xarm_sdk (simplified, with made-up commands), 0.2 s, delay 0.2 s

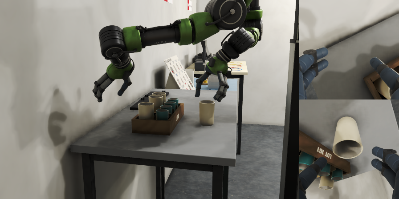R 299 62 116, 32 32 -89, -70 71 0, 77, tips 0 -48 146, 12 47 147, -12 46 147. L 650 179 146, 41 -43 -81, -72 -70 0, 72, tips 0 45 146, 12 -44 146, -12 -44 147. Base. Camera 452 1235 355, 6 -98 -21, -100 -5 -2
right.set_servo_cartesian([299.3, 62.2, 115.5, 180.0, 27.0, -135.4])
right.set_gripper_position(520)
right.move_thumb(0.0, -47.6, 145.6)
right.move_index(11.5, 46.9, 147.0)
right.move_middle(-11.5, 46.5, 146.8)
left.set_servo_cartesian([650.5, 179.4, 146.5, 180.0, -36.4, -45.7])
left.set_gripper_position(486)
left.move_thumb(0.0, 45.4, 145.9)
left.move_index(11.5, -43.7, 146.5)
left.move_middle(-11.5, -43.8, 146.8)
base.move(0.0, 0.0, 0.0)

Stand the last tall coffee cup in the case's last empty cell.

right.set_servo_cartesian([299.3, 61.2, 110.0, 180.0, 26.9, -135.4])
right.set_gripper_position(471)
right.move_thumb(0.0, -43.1, 145.6)
right.move_index(11.5, 43.4, 147.0)
right.move_middle(-11.5, 42.0, 146.8)
left.set_servo_cartesian([650.5, 179.3, 146.5, 179.9, -36.4, -45.7])
left.set_gripper_position(487)
left.move_index(11.5, -44.0, 146.5)
base.move(0.0, -0.1, 0.0)
